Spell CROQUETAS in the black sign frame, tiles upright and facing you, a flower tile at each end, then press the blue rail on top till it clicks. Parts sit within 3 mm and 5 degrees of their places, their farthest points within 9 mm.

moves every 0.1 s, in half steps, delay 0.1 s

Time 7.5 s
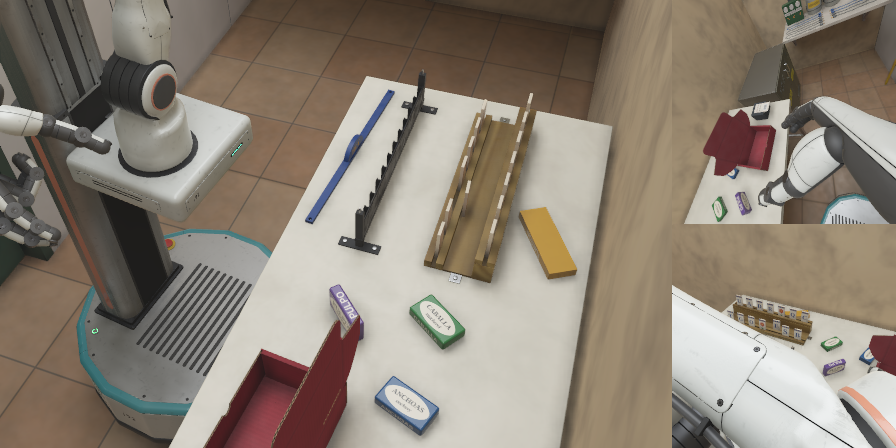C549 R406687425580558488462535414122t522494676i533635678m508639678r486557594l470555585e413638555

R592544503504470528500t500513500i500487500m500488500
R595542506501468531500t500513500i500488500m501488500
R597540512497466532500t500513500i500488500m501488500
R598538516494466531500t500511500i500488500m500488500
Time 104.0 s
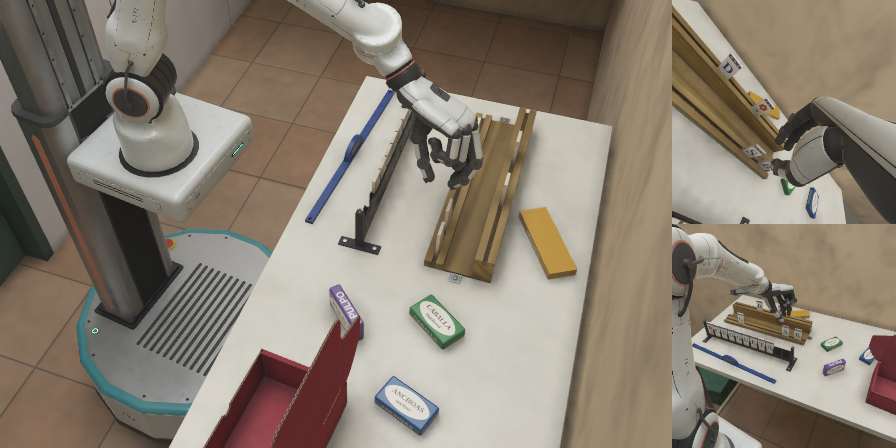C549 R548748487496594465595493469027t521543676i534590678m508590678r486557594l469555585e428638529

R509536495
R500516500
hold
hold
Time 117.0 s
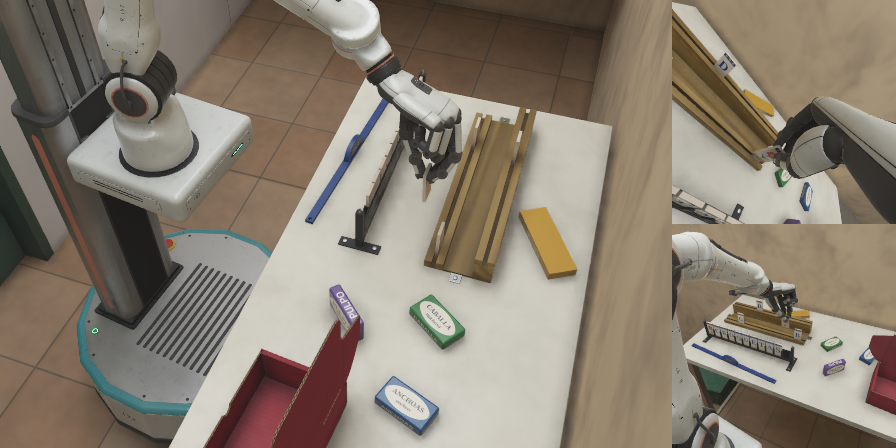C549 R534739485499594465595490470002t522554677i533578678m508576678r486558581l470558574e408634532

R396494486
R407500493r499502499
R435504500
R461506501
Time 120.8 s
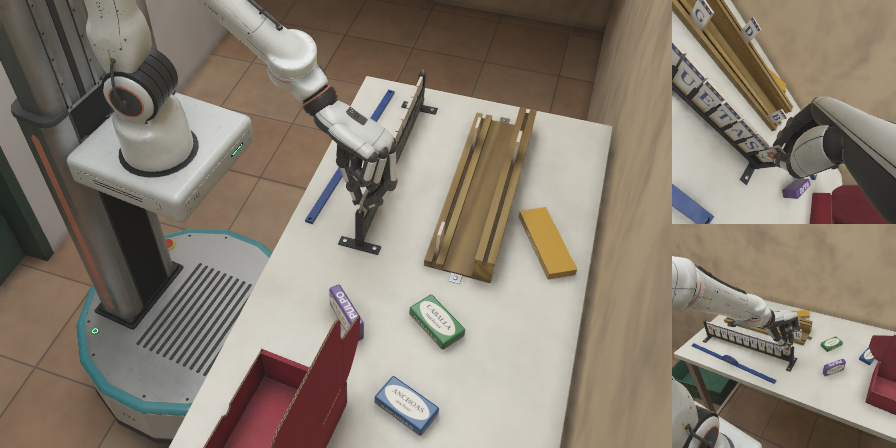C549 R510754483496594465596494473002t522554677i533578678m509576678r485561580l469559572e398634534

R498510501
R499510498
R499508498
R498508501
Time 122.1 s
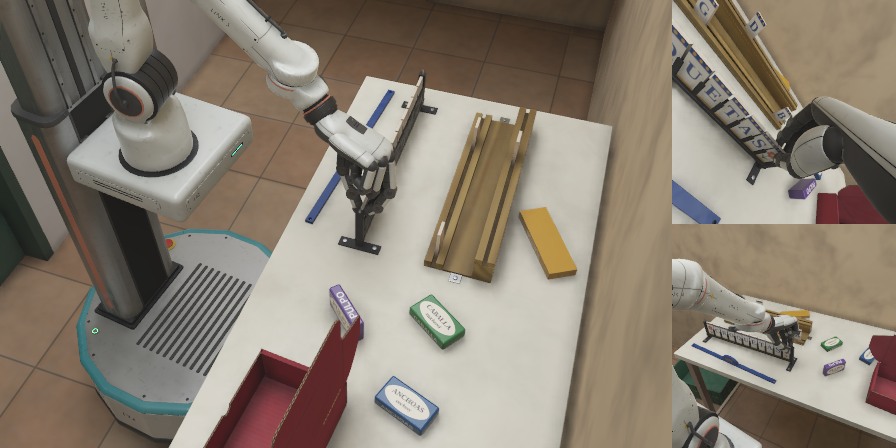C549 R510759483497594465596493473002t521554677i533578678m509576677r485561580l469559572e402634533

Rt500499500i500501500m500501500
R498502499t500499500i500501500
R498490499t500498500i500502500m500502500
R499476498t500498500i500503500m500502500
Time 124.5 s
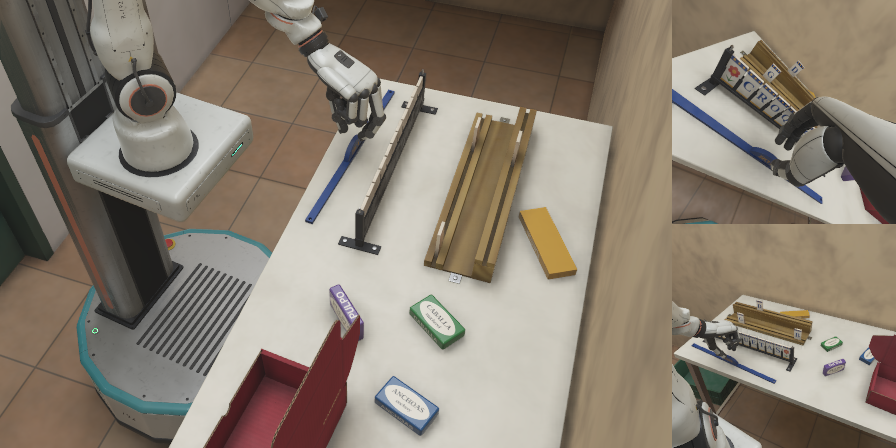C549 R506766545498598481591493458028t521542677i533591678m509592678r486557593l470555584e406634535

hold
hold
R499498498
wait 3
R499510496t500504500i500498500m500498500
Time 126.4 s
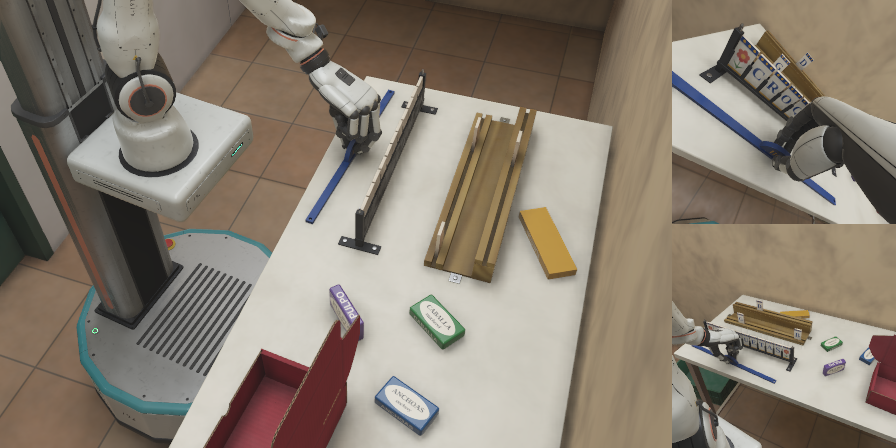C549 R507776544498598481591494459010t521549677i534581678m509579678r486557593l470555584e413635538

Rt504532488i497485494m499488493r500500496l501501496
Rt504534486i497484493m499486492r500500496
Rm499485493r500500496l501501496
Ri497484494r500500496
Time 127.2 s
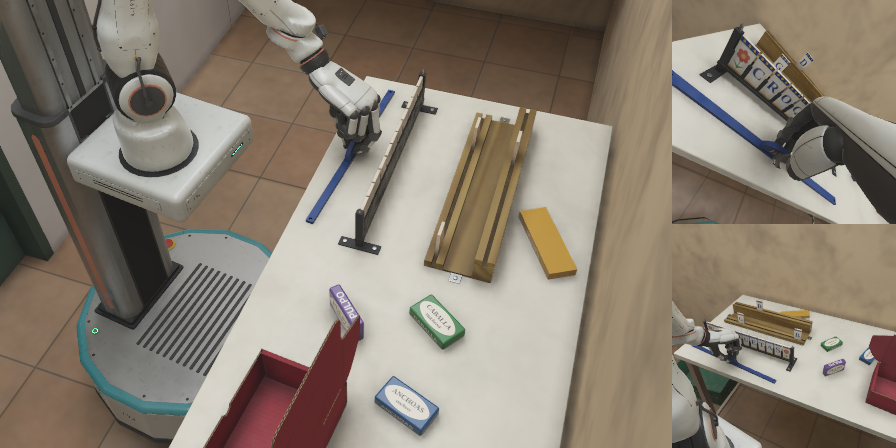C549 R507775544498598481591494459005t521553676i533579678m509579678r486558585l470557576e412635538

R503436497
R510416491i497483493r499501497l500501497
R524408483500498500500
R536414473500496500500t503532487r499502498l500501499
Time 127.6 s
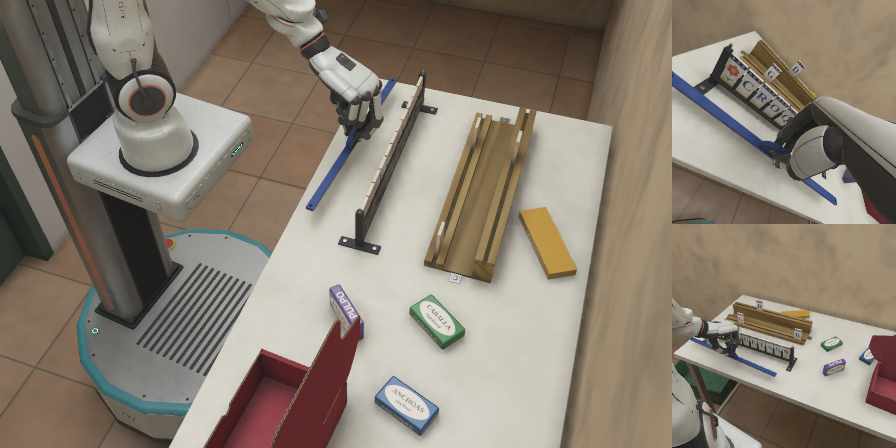C549 R508761543499598481591493459005t521553676i534579678m509579677r486559581l469559573e401634533

R547424460500494500500
R553434452500492500500
R556450449500492500500
R555464453499494498500
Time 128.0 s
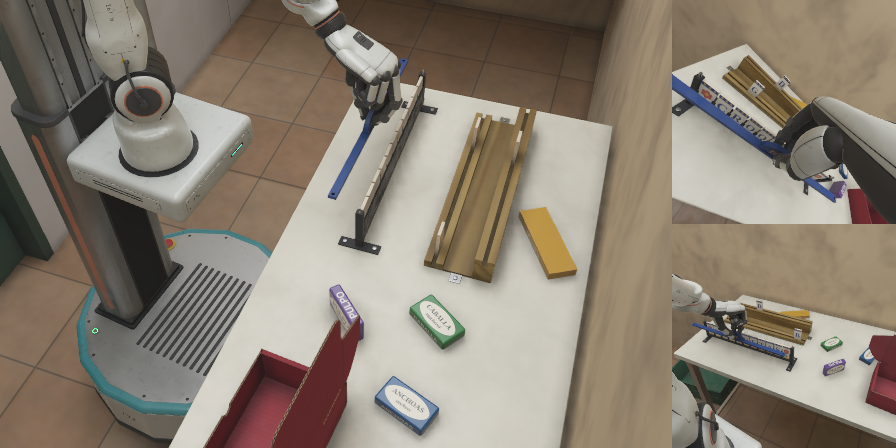C549 R517747536499598482593494463005t521553676i534578678m509579677r485560580l469559572e398634532

R541482468499496498500
R524494483
R509500493
hold
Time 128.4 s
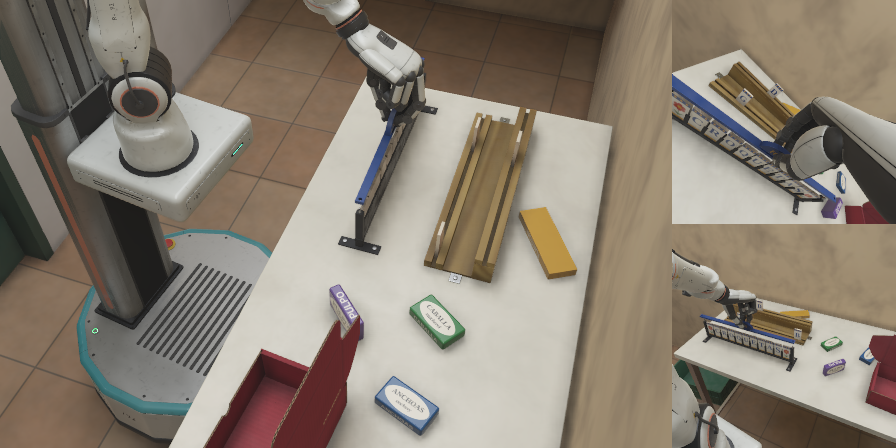C549 R527743529499598482594495466005t521553676i534578678m509579677r485560580l469559572e403634533

R498498499
hold
hold
hold
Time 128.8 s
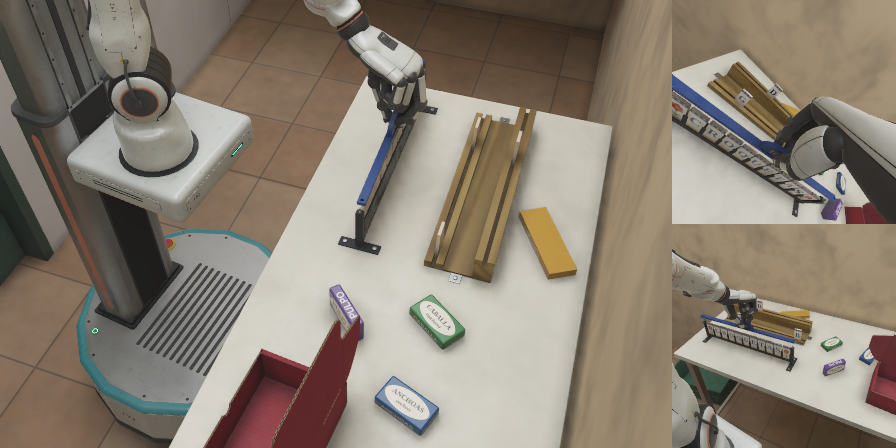C549 R527743529500598482594494466005t521553676i534578678m509579677r485560580l469559572e403634533

hold
R498500499
R498504501
R500508500
R500510500500502500500
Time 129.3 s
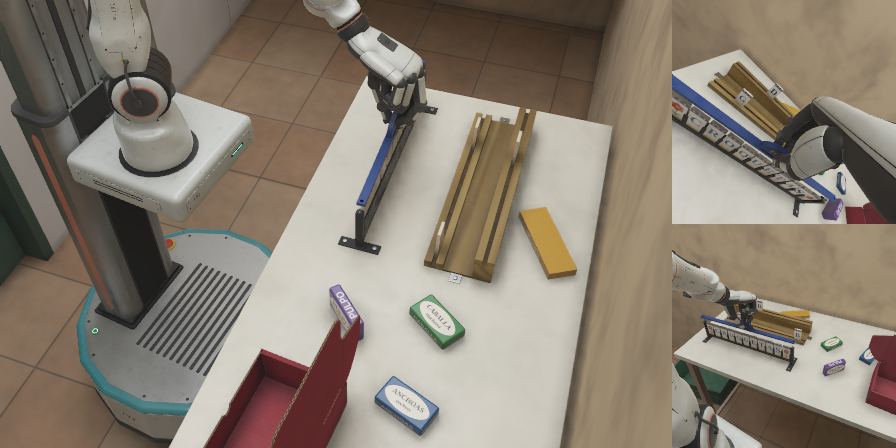C549 R527745529500598481594494466005t521553676i534578678m509579677r485560580l469559572e404634534

R498510499
R498508501
R498506501
R498506499
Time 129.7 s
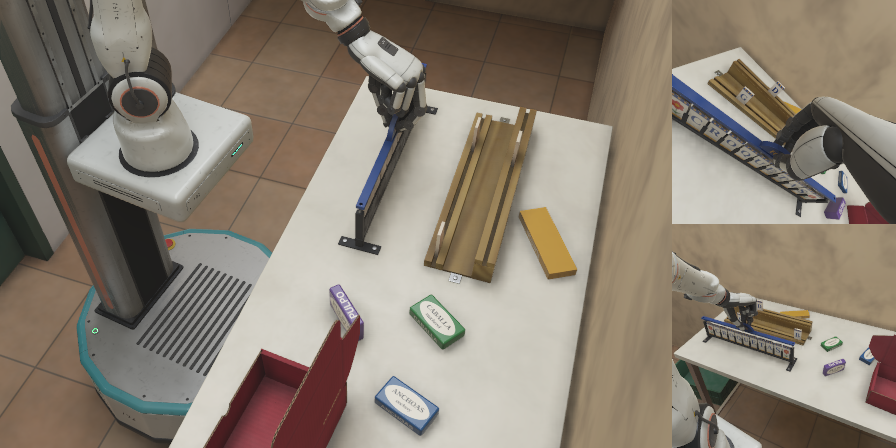C549 R527747529499598482594494465005t521553676i534578678m509579677r485560580l469559572e405634534

R499504498
R501502498
R500500500
R496500501
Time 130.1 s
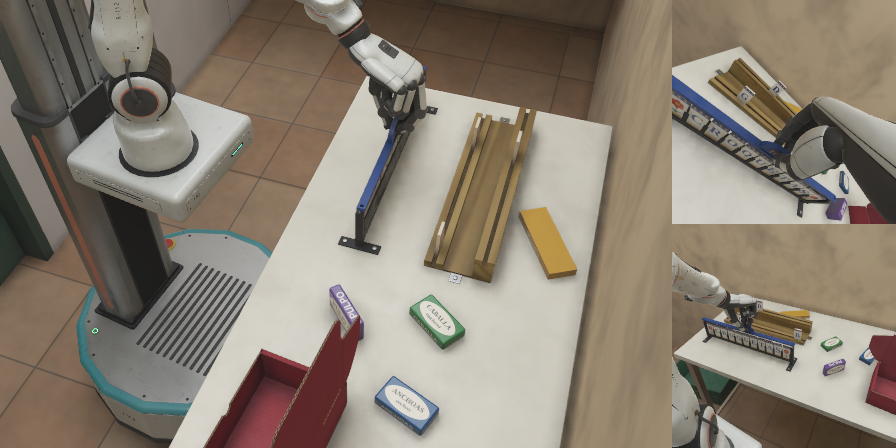C549 R528748529499598482594494465005t521553676i534578678m509579677r485560580l469559572e406634534

hold
R496498499
R497498497
hold
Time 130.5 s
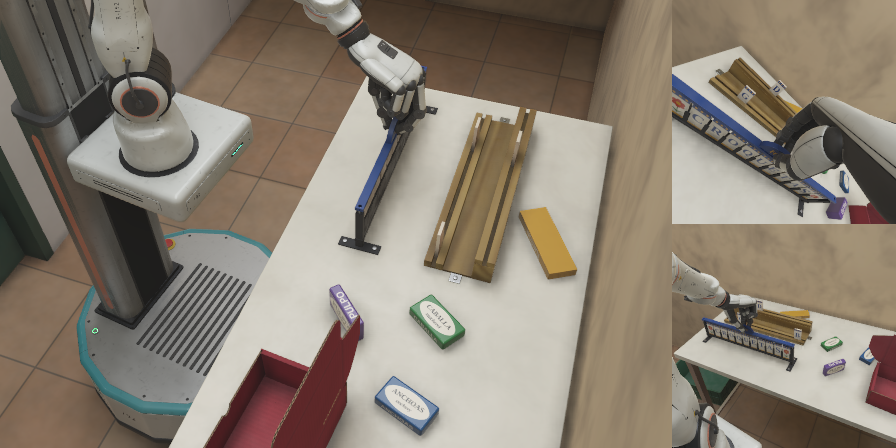C549 R527748529500598482594494465005t521553676i534578678m509579677r485560580l469559572e406634534

R499500498
R502500499
R500502500t504532487i495483493r500501499
R498504499
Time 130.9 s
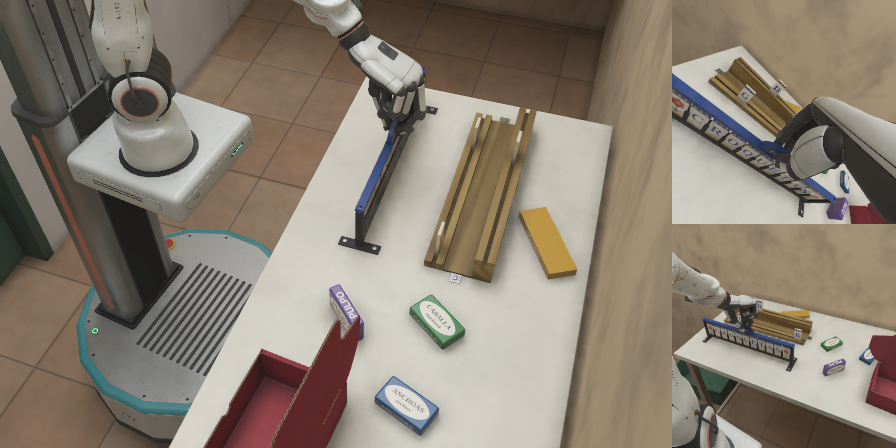C549 R528749529499598482594494465005t521553676i534578678m509579677r485560580l469559572e407634534

R498506499
R498506499
hold
hold
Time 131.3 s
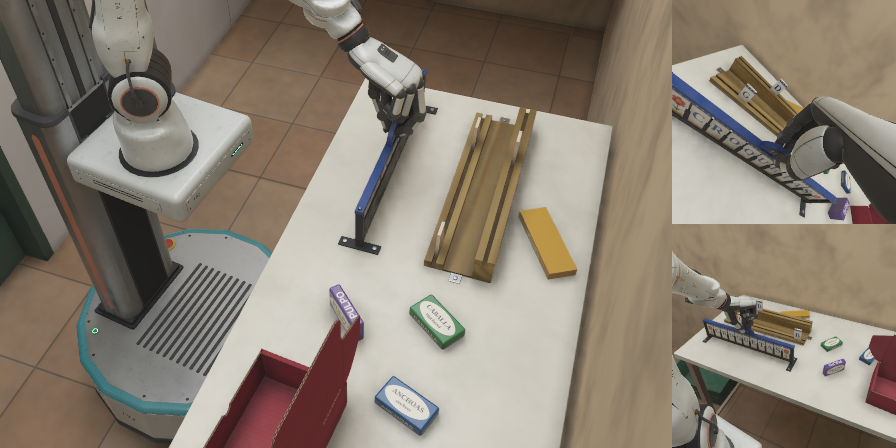C549 R527750529500598482594494465005t521553676i533579678m509579677r486561579l469559572e407634534

R498506499
R498510499
R498514499
R498518499
hold
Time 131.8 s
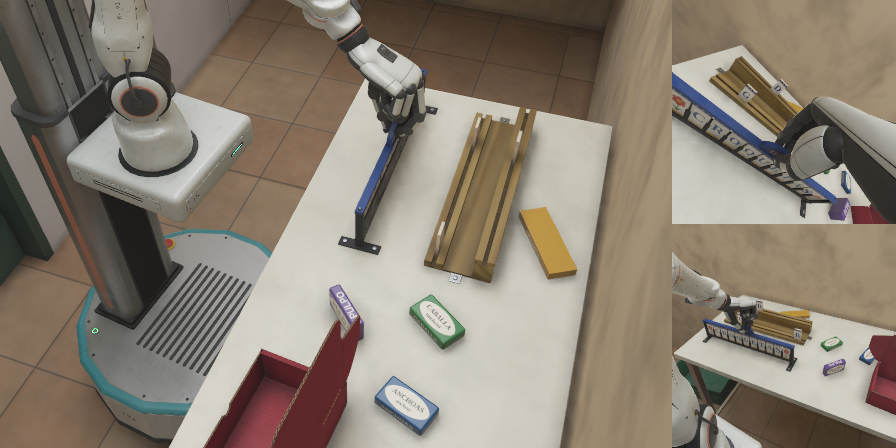C549 R527751529500598482594493465005t520552676i532578678m509579677r486561579l469559572e408634534

Rt505533487i498484494
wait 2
R499508498
R499502498
R499498498
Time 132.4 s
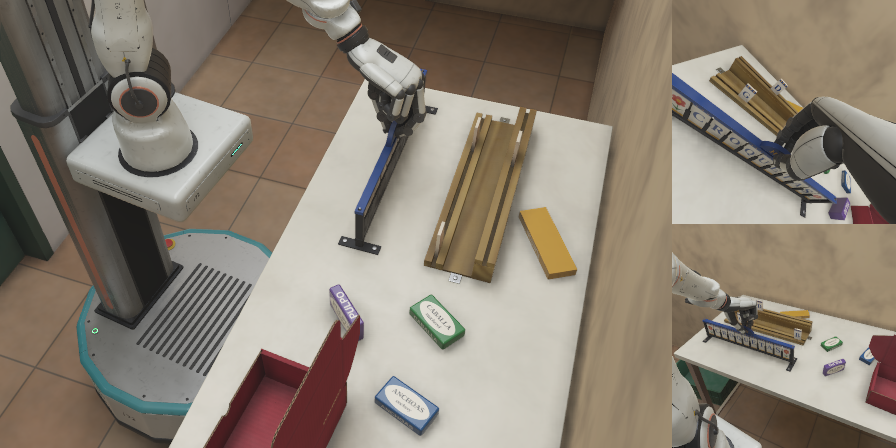C549 R527751529500598482594494465005t521552676i534578678m509579677r486561579l469559572e407634534

R498494499
R498492499
hold
hold
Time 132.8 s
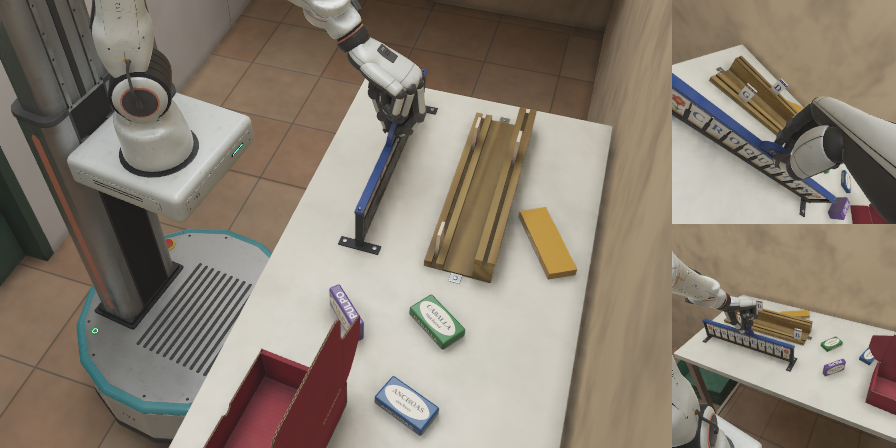C549 R527750529499598482594494465005t521552676i534578678m509579677r486561579l469559572e407634534

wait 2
R499496498t501517495i498492497m499493497
R499498498t500501500i500499500m500499500
Rt500499500i500501500m500501500
Rt500499500i500502500m500502500
R498500499t500499499i500503499m500502499
R498498499t500499499i500503500m500503500
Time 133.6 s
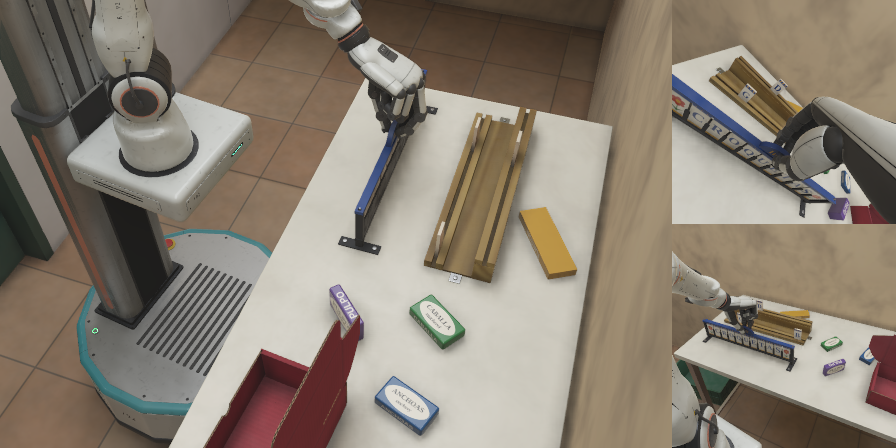C549 R527750529500598482594494465010t521549677i534580678m509581678r486561579l469559572e407634534

R498486499t500493499i500509500m500508500r500498505l501498503
R498470501t500487500i500513501m500513501l500498504
R494446502498502501500t500484500i500517500m500517500r500497510l501497508
R488426503495502504500t500487500i500514500m500514500l500499505
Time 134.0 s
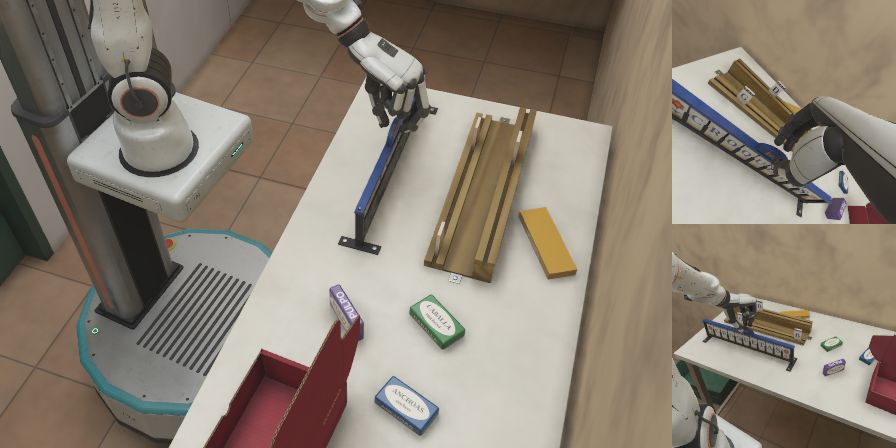C549 R527746529500598481594494465030t521540676i534591678m509591678r486559584l469557576e405634534

R476426509493500504500t500493500r500500505
R464438512493500504500r500500503l501500502
R451454516495500504500r500500503l501500502
R445468520497500503500l501500502
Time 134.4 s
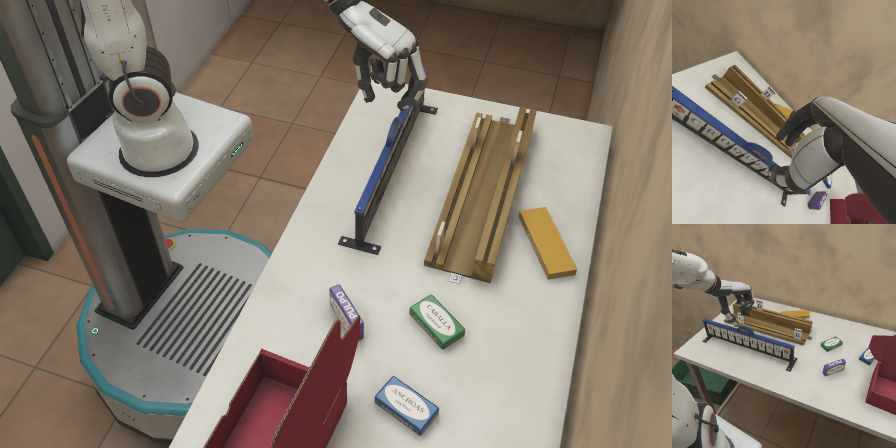C549 R520730532498597476593494465051t521530676i534602678m509602678r486558591l469556581e393635531

R454484515r500499502l500500502
R469492509l500500502
R484498502r500500501
Rl501499501
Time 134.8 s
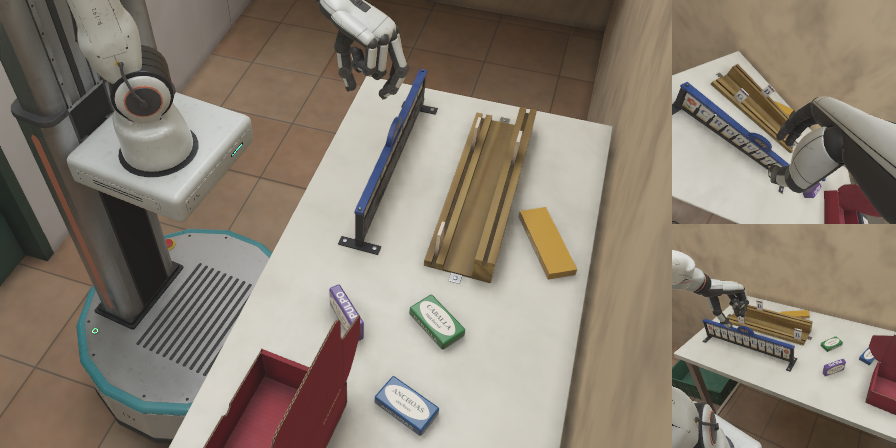C549 R513728534498597475593493465051t521530676i534602678m509602678r486557593l469556584e387635529

Rl501499501
hold
hold
hold
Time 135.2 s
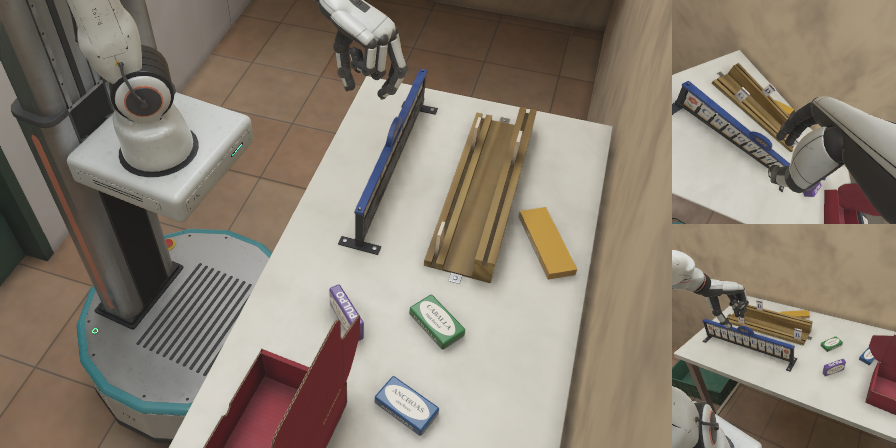C549 R513728534497597476594494465051t521530676i534602678m509602678r486557594l470555585e387635529

hold
hold
hold
hold
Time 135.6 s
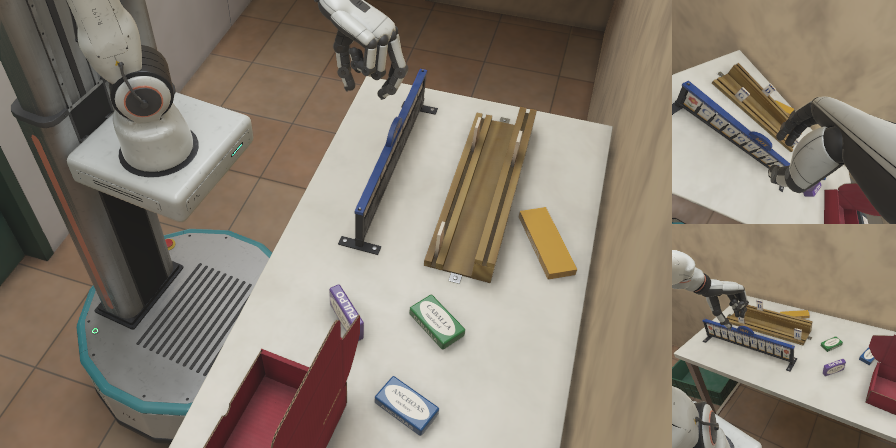C549 R513728534497597476594494465051t521530676i534602678m509602678r486557594l470555585e387635529

hold
hold
hold
hold
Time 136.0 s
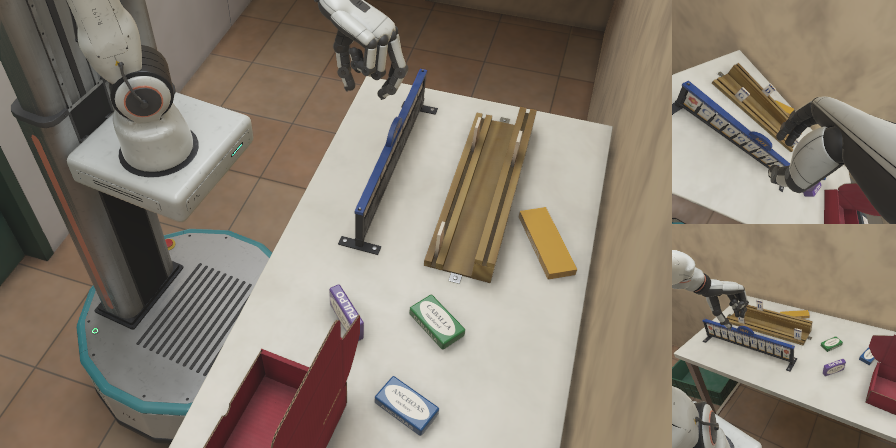C549 R513728534497597476594494465051t521530676i534602678m509602678r486557594l470555585e387635529

done
